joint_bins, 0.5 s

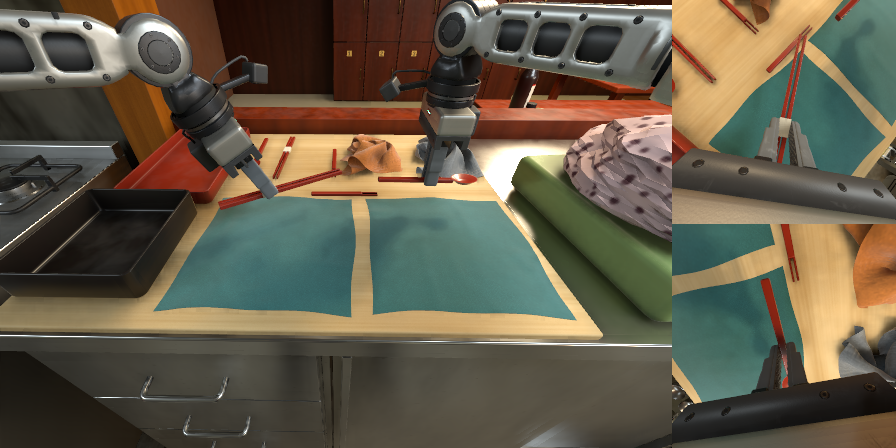R joints 109 25 -106 67 108 -90 -49, 550 -161 67, 0 0 -100, 100 -3 0, 10. L joints 117 40 -111 97 114 -60 -10, 503 109 76, 21 -37 -91, -87 -50 0, 15. Torso joints 373. Base. Head 0 40. Camera 125 0 314, 77 0 -64, 0 -100 0

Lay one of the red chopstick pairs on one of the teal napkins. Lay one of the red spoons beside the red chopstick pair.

132 136 130 154 128 130 145 17 116 153 140 151 140 114 58 22 129 128 128 128 128 128
